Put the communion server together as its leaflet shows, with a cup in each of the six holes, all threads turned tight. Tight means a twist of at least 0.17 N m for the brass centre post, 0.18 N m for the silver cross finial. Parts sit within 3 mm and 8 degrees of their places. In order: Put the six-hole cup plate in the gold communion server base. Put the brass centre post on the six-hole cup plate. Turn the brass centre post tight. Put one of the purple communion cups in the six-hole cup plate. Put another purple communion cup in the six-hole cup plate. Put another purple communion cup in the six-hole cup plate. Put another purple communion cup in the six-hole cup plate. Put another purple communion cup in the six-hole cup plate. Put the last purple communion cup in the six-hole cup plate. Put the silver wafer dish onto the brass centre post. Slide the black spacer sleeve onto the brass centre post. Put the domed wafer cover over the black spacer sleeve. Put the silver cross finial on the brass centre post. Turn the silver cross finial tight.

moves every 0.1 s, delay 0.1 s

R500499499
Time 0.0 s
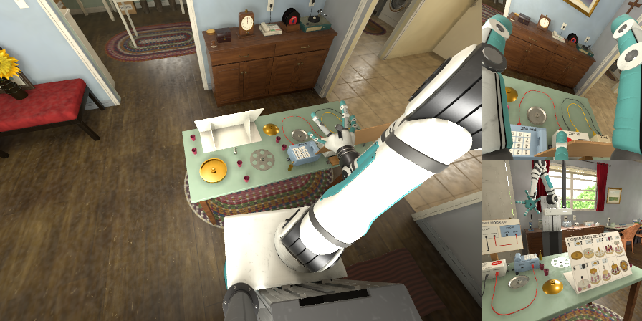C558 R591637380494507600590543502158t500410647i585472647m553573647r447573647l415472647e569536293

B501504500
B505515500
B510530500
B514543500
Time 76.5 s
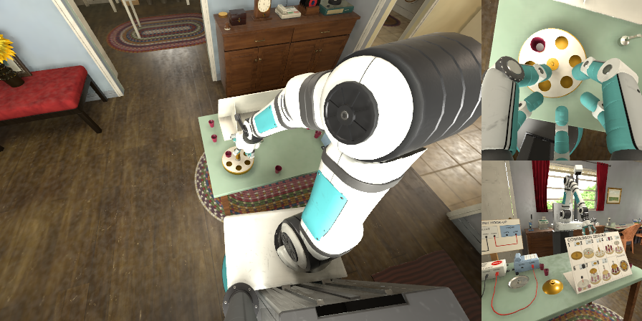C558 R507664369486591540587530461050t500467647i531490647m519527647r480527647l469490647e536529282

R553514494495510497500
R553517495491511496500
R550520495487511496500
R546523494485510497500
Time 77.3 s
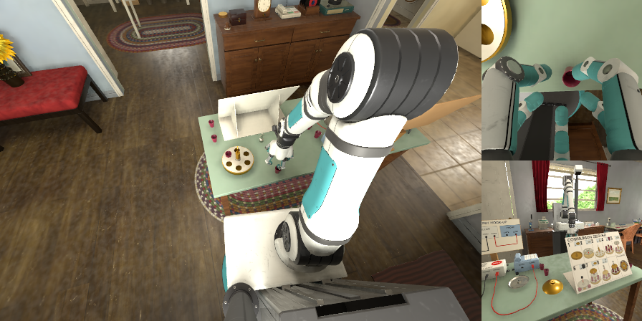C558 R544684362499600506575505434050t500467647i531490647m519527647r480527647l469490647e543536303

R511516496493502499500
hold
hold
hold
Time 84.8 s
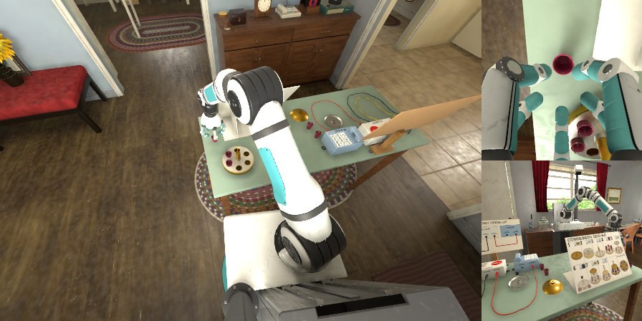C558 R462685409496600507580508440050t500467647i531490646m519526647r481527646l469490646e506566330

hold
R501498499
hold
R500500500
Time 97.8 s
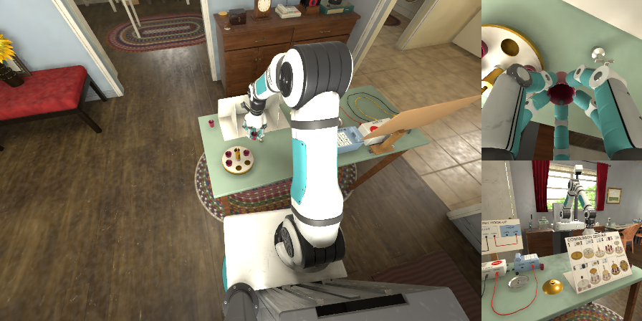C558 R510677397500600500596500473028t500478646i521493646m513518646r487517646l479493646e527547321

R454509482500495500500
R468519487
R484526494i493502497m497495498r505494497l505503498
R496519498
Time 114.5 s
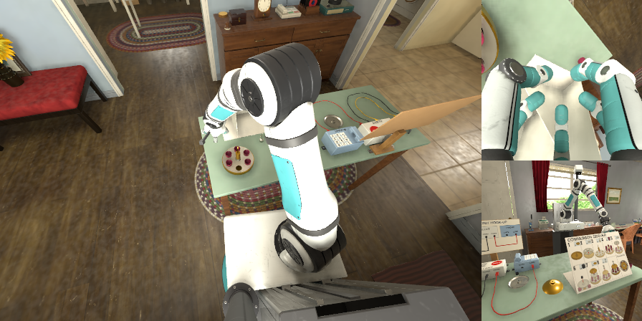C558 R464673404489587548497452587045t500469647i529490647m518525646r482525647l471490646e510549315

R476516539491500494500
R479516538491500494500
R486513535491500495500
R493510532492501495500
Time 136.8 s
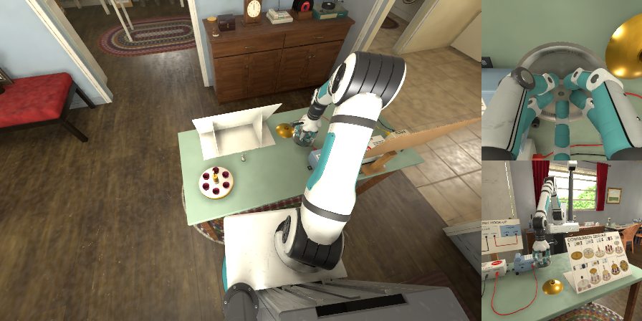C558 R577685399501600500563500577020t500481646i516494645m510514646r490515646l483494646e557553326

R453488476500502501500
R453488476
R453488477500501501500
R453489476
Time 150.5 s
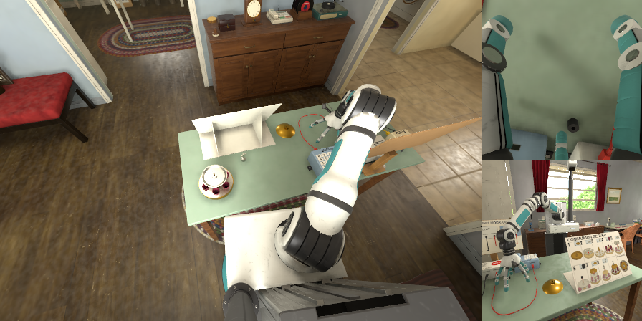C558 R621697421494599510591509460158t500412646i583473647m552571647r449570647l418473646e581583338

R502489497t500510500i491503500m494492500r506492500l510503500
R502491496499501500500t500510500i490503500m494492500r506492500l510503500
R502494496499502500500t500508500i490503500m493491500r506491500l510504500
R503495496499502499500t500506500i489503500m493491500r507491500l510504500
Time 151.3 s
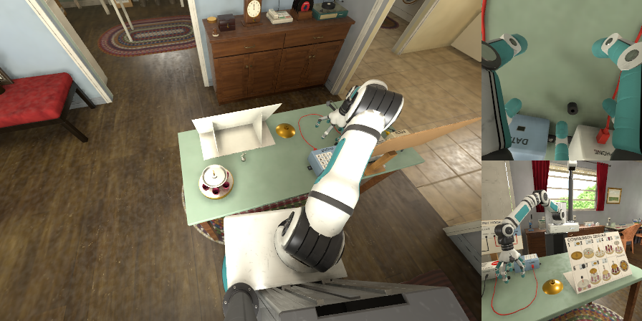C558 R624692418495600508589508456111t500432647i559481647m536550647r464550647l442481646e582580336

R504498495499502500500t500509500i489504500m493490500r507490500l512504500
R504498494499502499500t500509500i489504500m493490500r507490500l511504500
R504498494499502499500t500509500i489504500m493490500r507490500l511504500
R504499494500502499500t500509500i489504500m493490500r507490500l511504500
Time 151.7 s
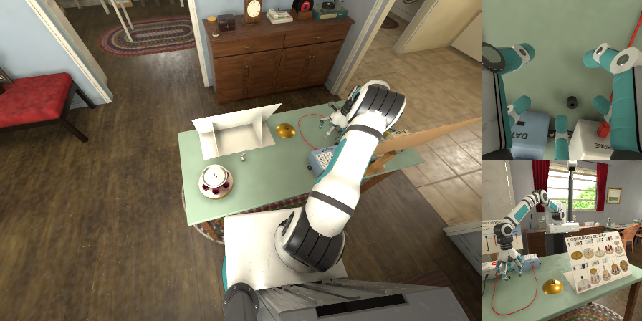C558 R626692416496600506588506453086t500443647i546485647m528539647r472538647l455486646e582579335

R504499494500502500500t500510500i488504500m493490500r507490500l511503500
R504499494499502500500t500510500i488503500m493490500r507490500l511503500
R504500495499503499500t500511500i488503500m493490500r507490500l511503500
R504501495499503499500t500511500i493502500m496494500r503496500l510503500
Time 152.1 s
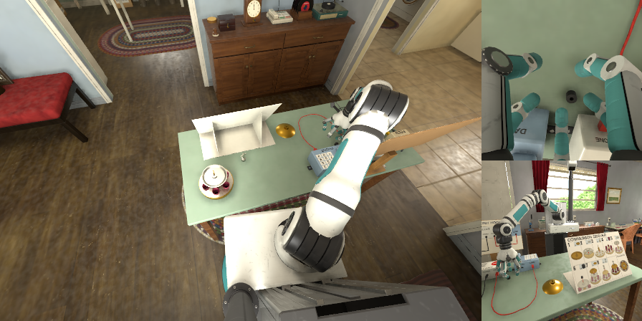C558 R628692414497600506586505450059t500455647i533489647m520527647r480527647l468489647e583579335

R504500494499502500500t500512500i494502500m497495500r503496500l505502500
R504500494499502500500t500511500i496502500m498497500r502497500l504501500
R504500494499502499500t500511500
R504500494499503499500t500503499i492503498m495494498r505494498l507502498
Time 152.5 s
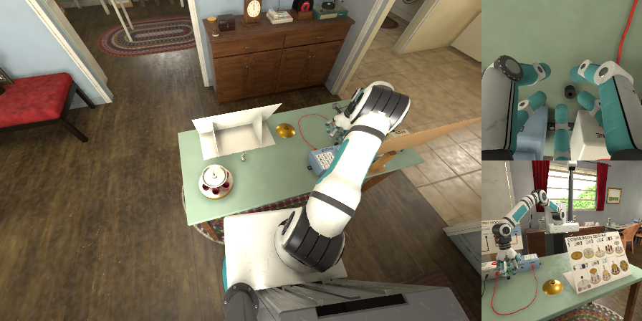C558 R630693412498600504585504447042t500469647i527491647m517523647r483523647l474491647e584579334

R504500494t500501500i499500500m499499500r501499500l501500500
R504501494499502500500t500502500
R504501494499502500500t500505499i496501498m497496498r503496498l504502498
R504501495499502499500t500501500i501499500m501501500r499501500l498500500
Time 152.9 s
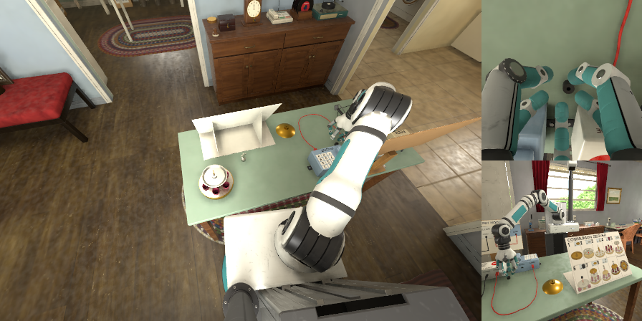C558 R632694409498600503583503444036t500472646i524492647m515520646r485521646l476492646e585579334

R503501495499502499500t500501500i499500500m500500499r500499500l500501500
R503501495499502500500i503499501m502503501r498503501l497499501
R503501495499502500500l498499501
R503501495500502499500
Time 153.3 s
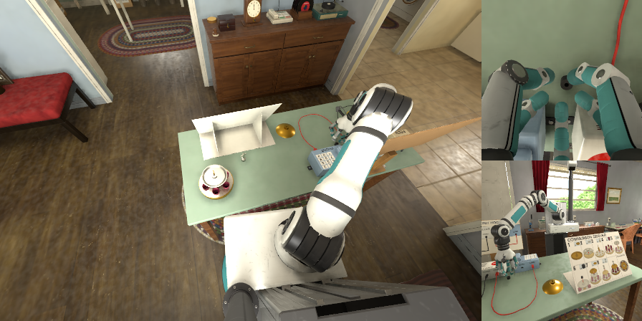C558 R634695408499600501581502441037t500473646i525492647m515521646r485521646l475492646e586580333

R503501495500502499500
R503501495499502500500
R503501496
R502501496500501499500
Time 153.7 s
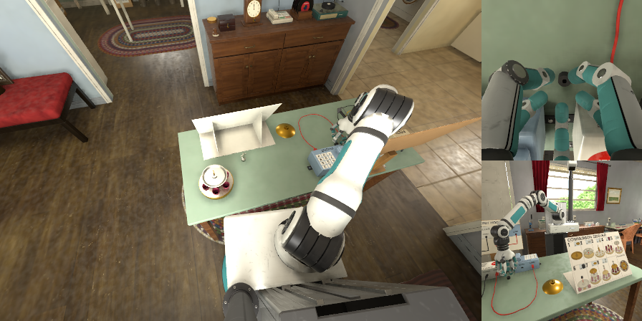C558 R635696406499600500579501439037t500473646i525492647m516521646r484522646l475492646e586580333

R502501496500501499500
R501501497
R501500498500501500500
hold
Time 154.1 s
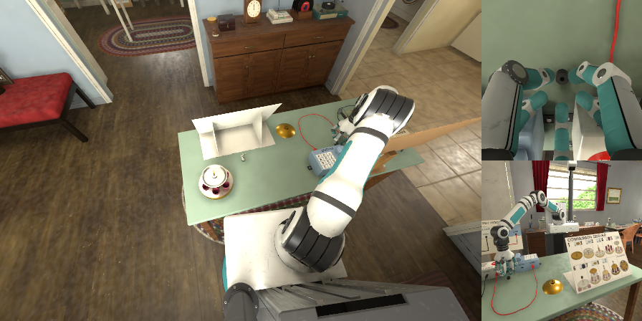C558 R636697405500600500579500438037t500473646i525492647m516522646r484522646l475492646e587580333

R499499499
hold
R499501499
R499512499
R499523499t500501500i498501500m499499500r501499500l501500500
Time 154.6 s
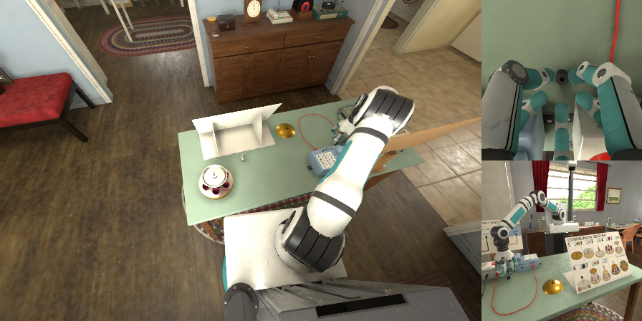C558 R636699405500600500578500438038t500473646i525492647m516522646r484522646l475492646e587582334

R499522499t500505500i495502500m497496500r503496500l505501500
R500512500500500500500t500508500i492503500m495493500r505493500l508503500
Rt500510500i490503500m494491500r506491500l510504500
R499501499t500505500i494502500m497496500r503496500l505502500
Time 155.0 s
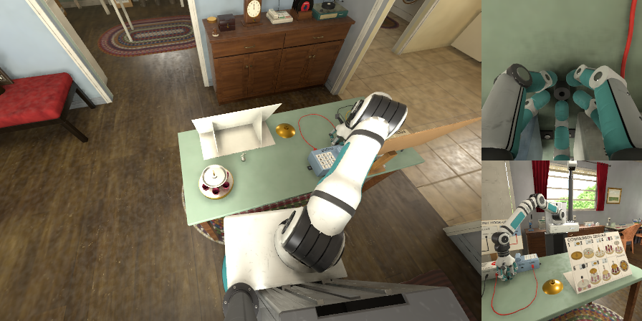C558 R636705405500600500578500438024t500480646i519494647m512516647r488516647l481494647e588586335

Rt500505500i495502500m497496500r503495500l505502500
Rt500502499i495502498m497497498r503496498l504501498
Rt500505497i491503495m495493495r505493495l508502495
Rt500508495i487504492m493490493r508490492l512504493
R500496499i488504493r507490493
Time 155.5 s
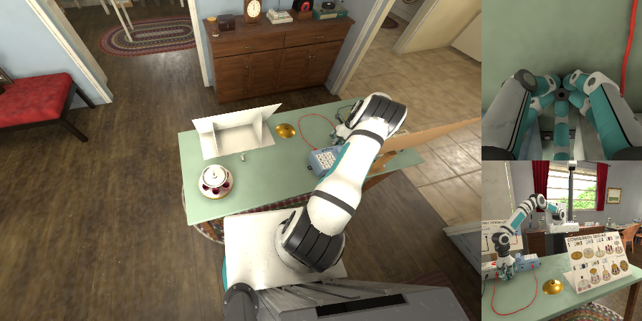C558 R636706405500600500578500438015t500484646i514495646m509512646r490513646l485495646e588586335

R500484499r507491494l510504494
R498469499i490504494m495492495
R491458500500496500500
R482455501500493500500l510503495
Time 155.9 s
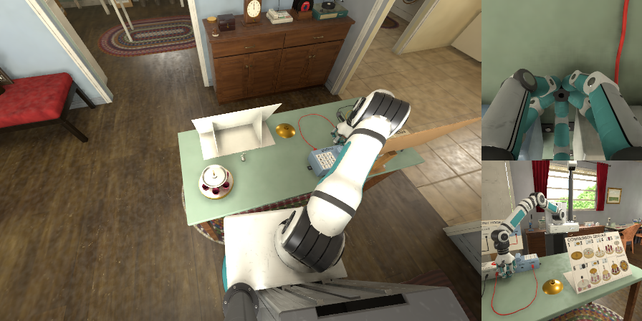C558 R635697405500600500579500438015t500485645i514495646m509512645r491513646l485496646e586579333

R471458501500490500500
R463464499500488500500
R456473494499487500500
R452482488499487500500
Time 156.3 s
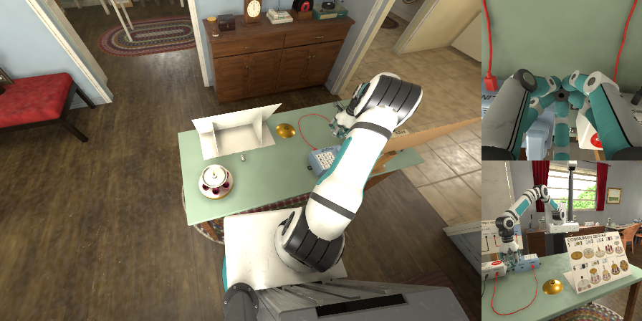C558 R623681405500600501588500452015t500485645i514495646m509512645r491513646l485496646e577564329

R450488485500487500500
R450491484500487501500
R450493483500486501500
R450495482500486501500
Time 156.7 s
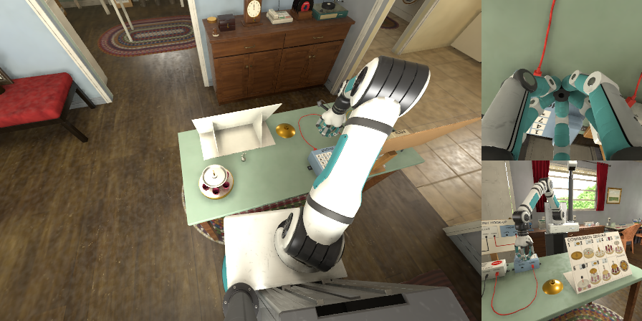C558 R604677400500600500595500468015t500485645i514495646m509512645r491513646l485496646e568555324

R449495482499486500500i489505493r505491494
R450496482499485500500
R450497482500484501500
R451498481500484501500
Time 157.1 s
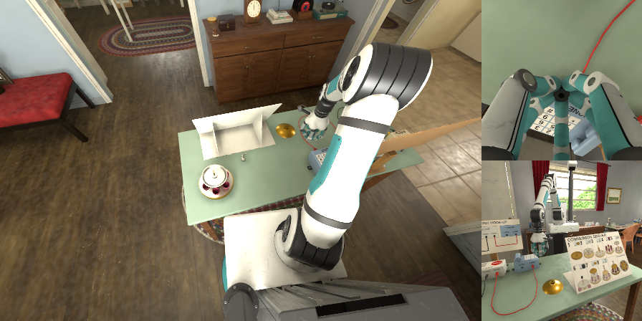C558 R580675392501600500600499492015t500485645i514495646m509512645r490513646l485495646e556545317

R451498481500484501500
R450498481500483501500
R450498481499483500500
R451499481499482500500
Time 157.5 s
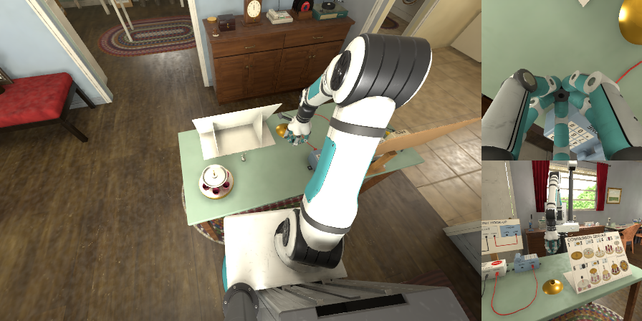C558 R561674385500600500599500514015t500485645i514495646m509512645r490513646l485495646e549541312

R452499481500482501500
R453499480500482501500
R454499481500482501500
R455498482500482501500i490504494r506491495l511502494
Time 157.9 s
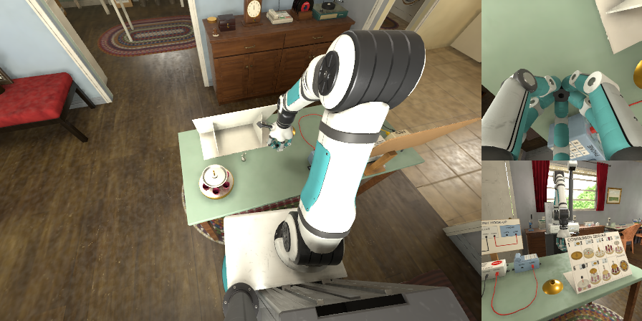C558 R538674376501600500590499543015t500485645i514495646m509512645r490513646l485495646e539537306

R456498482500481501500
R456498482500481501500
R457499482499482501500
R458498482499482501500
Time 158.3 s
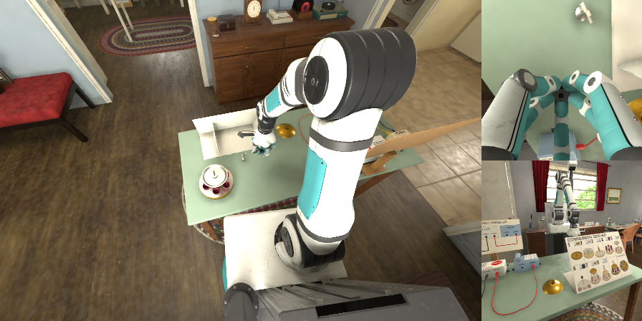C558 R518674369500600500575499566015t500485645i514495646m509512645r490513646l485495646e533535302

R458498482500482501500
R459497482500482501500
R459497481500482500500
R459497481500482501500
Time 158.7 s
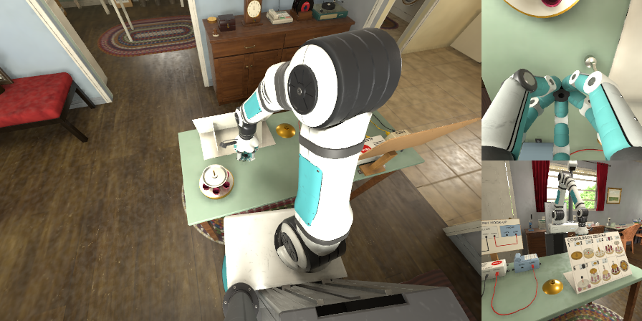C558 R500673361501600500555500584015t500485645i514495646m509512645r490513646l485495646e527535298

R459496481500482501500
R460495480500481501500
R461493477499481501500m496492496l511504494
R463491476499482501500
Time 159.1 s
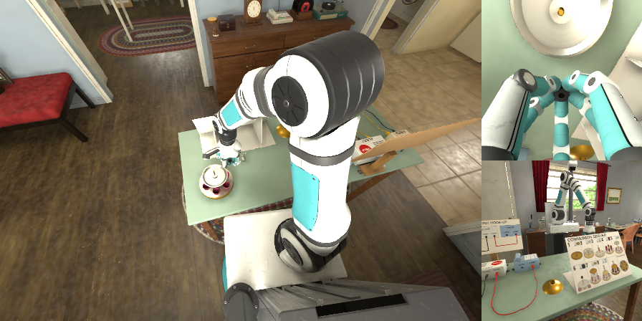C558 R482672353500600500530499596015t500485645i514495646m509512645r490513646l485495646e521534295

R467492477500484501500
R473494480500487500500
R485497487500492500500
R495498495
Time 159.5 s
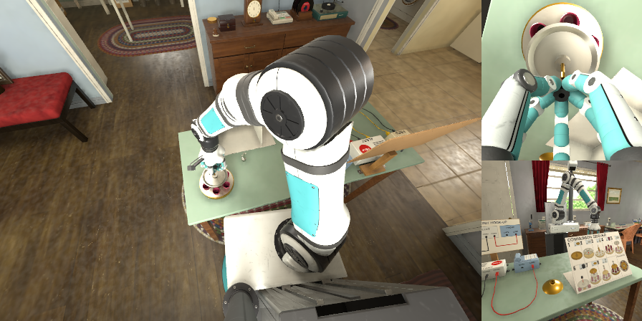C558 R469669344501600500508500600015t500485645i514495646m509512646r490513646l485496646e518534291

hold
hold
hold
hold
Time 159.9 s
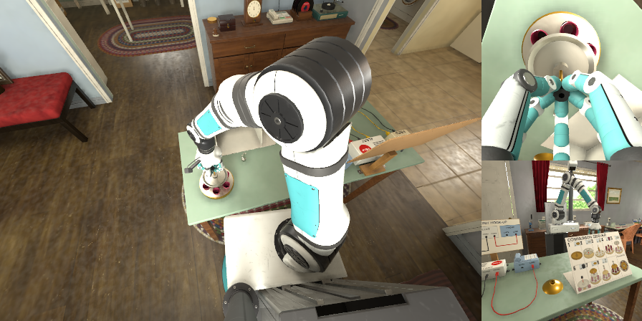C558 R468669343500600500507500600015t500485645i514495646m509512646r490513646l485496646e518534291

R502500500
R503500500
hold
hold
hold
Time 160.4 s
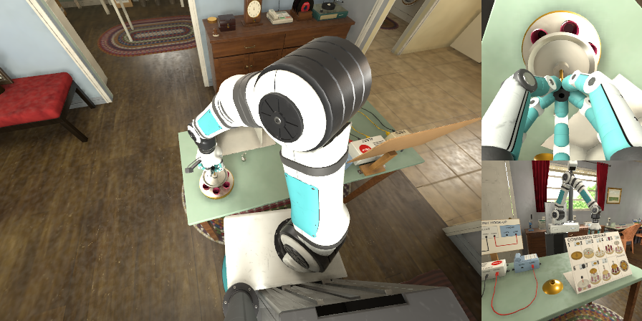C558 R468669344500600500507500600015t500485645i514495646m509512646r490513646l485496646e518534291

R501501499
R501504499
R501505499
R501504499
R501504499
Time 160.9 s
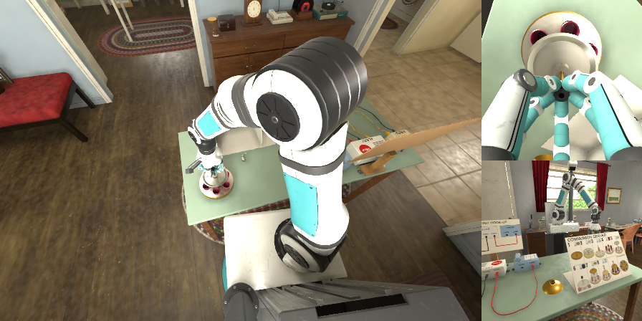C558 R468671344500600500507500600015t500485645i514495646m509512646r490513646l485496646e517535292

R502503500
R502502500
R501500499
hold
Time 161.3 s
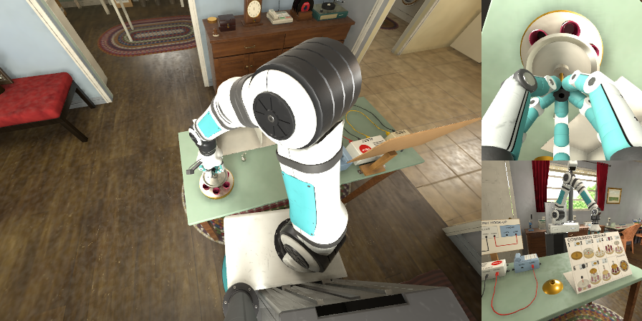C558 R469672344500600500507500600015t500485645i514495646m509512646r490513646l485496646e517535293

hold
R501506500
R501514500
R501517499
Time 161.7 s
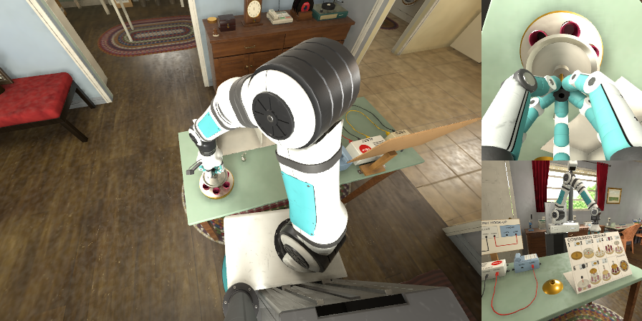C558 R468674344500600500507500600015t500485645i514495646m509512646r490513646l485496646e515536295

R501516499
R501511499i490505494m495492495r507491494l511502494
R501506499t500505498i493504496m496494497r505493496l508502496
R501502499t500502499i497501499m499498499r502498499l503501499
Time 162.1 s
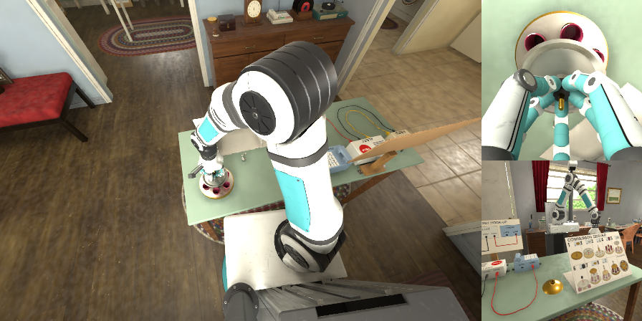C558 R469680344500600500507500600015t500485645i514495646m509512646r491513646l485495646e513538297

Rt500499500i500499500m501500500r499500500l499500500
Ri501500500r499500500
Rt500499500m501501500r499501500
Ri501500499l499500499
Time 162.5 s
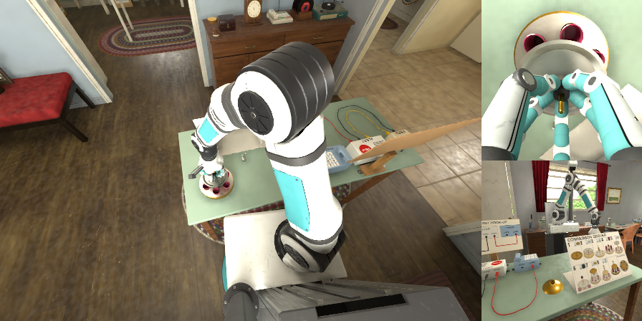C558 R468681344500600500507500600018t500483646i515495647m510513646r489514647l484495646e512538297

Rt500497499i503499499m502503499r498503499l497499499
Rt500496500i504499500m502503500l495498500
Ri504499500m502503500r498503500
Rt500497501i504499501m502503501
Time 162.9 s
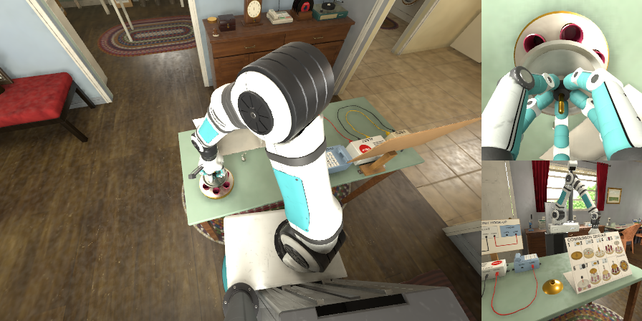C558 R468681344500600500507500600022t500481645i517494646m511515646r488516646l482494645e512538297

Rr499502501
hold
Rm501501500
Rt500499500
Ri501500500
R501497500t500498500i502499500m501502500r499502500l498499500
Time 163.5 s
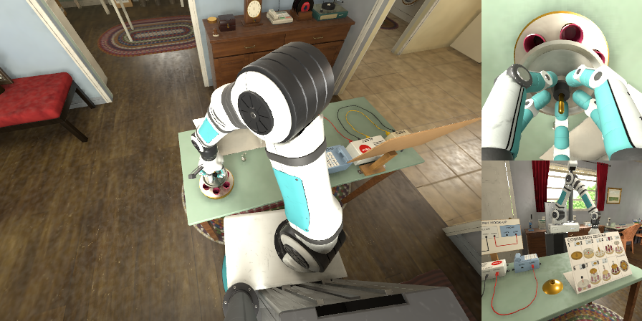C558 R468681344500600500507500600029t500477646i521493647m513518646r487518646l479493646e512538297

R501485500t500494500i506498500m503505500r497505500l494498500
R503471500500500501500t500493500i507498500m504506500r496506500l493498500
R511466505504499504500
R519471512509498507500
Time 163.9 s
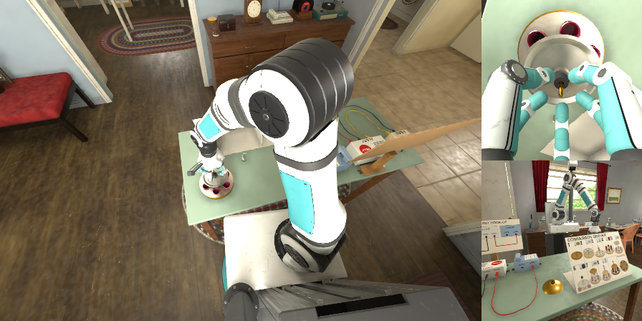C558 R470671345498600503507498600041t500471646i527491646m517523646r483523646l473491646e519534292

R529483520513498509500
R536494527515499509500
R541500531516499507500
R542501532517499505500
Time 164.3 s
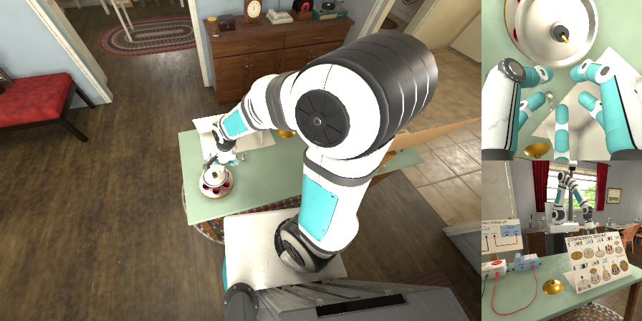C558 R484667356485596523506478597044t500470646i529491647m517524646r483524647l472491646e529530286

R543501533515499502500
R544502533512499499500
R546504532509499496500
R547505531506499494500
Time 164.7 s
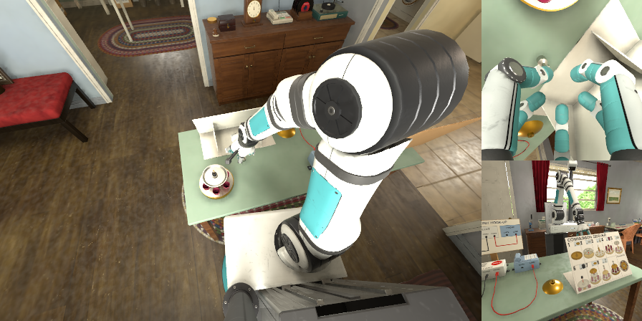C558 R501668371484591539504461592044t500470646i529491647m518524646r483524647l472491646e533530288

R548505530503499493500
R549506529501499493500
R550507527499498492500
R551509525497498492500
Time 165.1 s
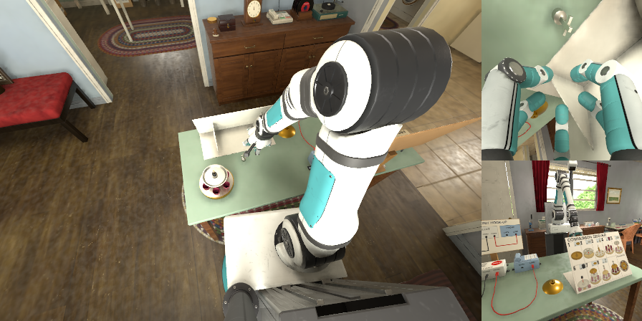C558 R521671383493591540498459591044t500470646i529491647m518524646r483524647l472491646e536533297

R552511522495498493500
R552512520494497493500
R552512520493496493500
R550513522492496494500
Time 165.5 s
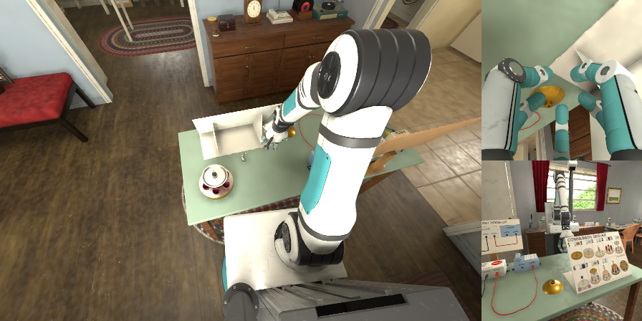C558 R543676392500595532490468594044t500470646i529491647m518524646r483524647l472491646e542537307

R547513527491495496500
R543513532491493496500
R535511539490491497500
R527510544489489498500
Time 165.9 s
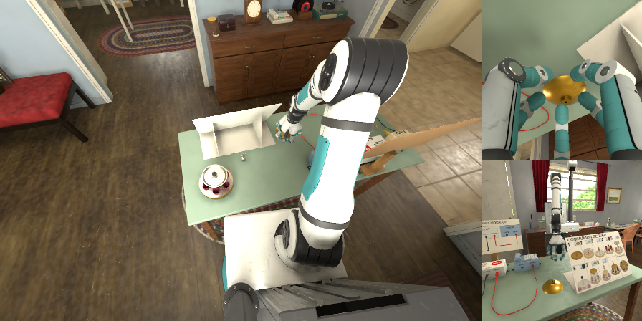C558 R561682406502598519478482596044t500470646i529491647m518524646r483524647l472491646e549548323

R518508546490487499500
R511508546490486499500
R507509541492488500500
R505512533493490501500
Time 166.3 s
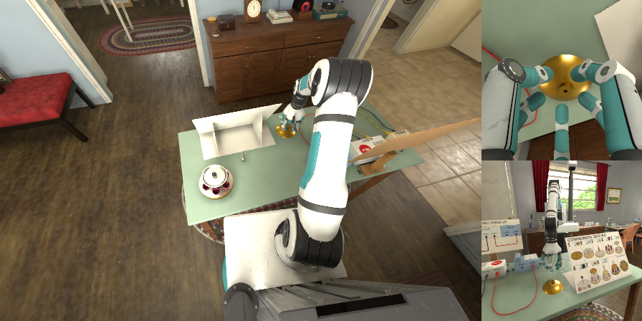C558 R566686424500600503460497592044t500470646i529491647m518524646r483524647l472491646e553566338

R503509520496494500500
R501503507499497500500
hold
hold
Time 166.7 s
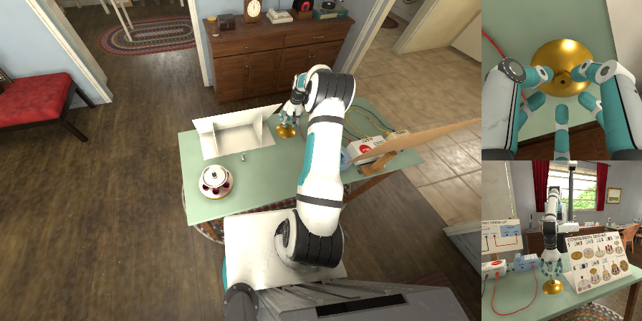C558 R567689429500600499454501589044t500470646i529491647m518524646r483524647l472491646e554574343

R500501504
R500503508
R500504507
R500503504
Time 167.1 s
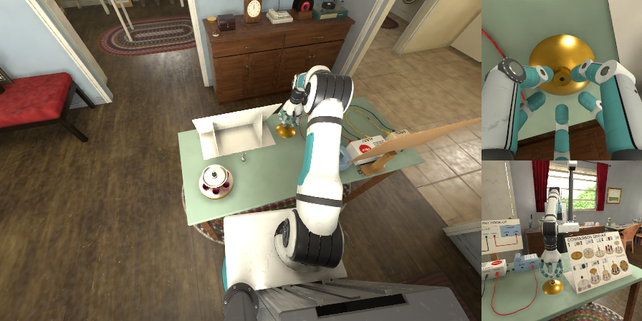C558 R567690432500600499454500589044t500470646i529491647m518524646r483524647l472491646e554577344

R500506501
R500511500
R500517499
R500520499t500501500i498500500m499499500r501498500l501500500
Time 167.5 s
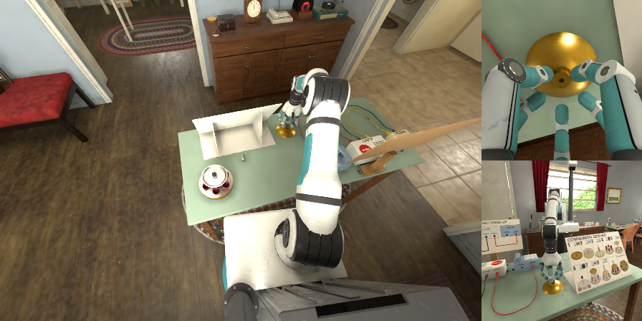C558 R567695433500600499454501589044t500470646i529491647m518524646r483524647l472491646e554580346

R501515499t500504500i495501500m497496500r503496500l504501500
R501510499t500508500i492502500m495493500r505493500l507502500
Rt500510500i490503500m494492500r506491500l510503500
R500501499t500504500i497501499m498497500r502497499l504501500
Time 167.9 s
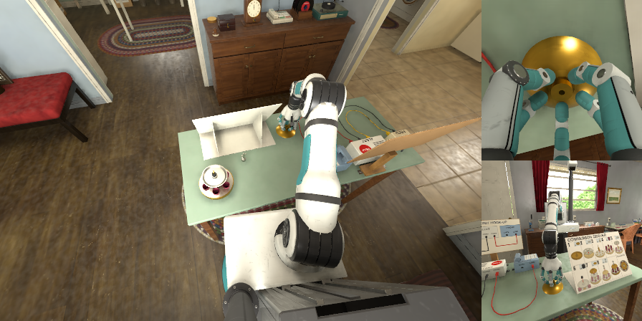C558 R567700433500600500454500589030t500477646i522493647m514519647r486519647l477493646e554583347

Rt500504498i492503497m496494497r505493497l507502497
Rt500509495i485505492m491488492r509488492l513504493
Rt500514492i479507488m487482488r513482488l520506488
Ri481506489m488484489
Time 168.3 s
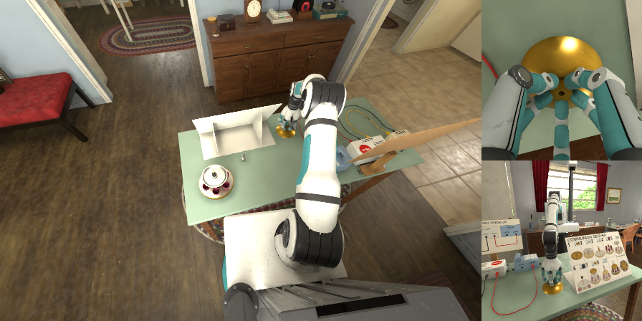C558 R567700432500600500454500589020t500481645i517494645m511515645r490514645l482493645e554583347

Rt500512494m489485490r511485490l517507490
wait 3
R499487494501499500500
R498475487501498500500
R497473472500496500500
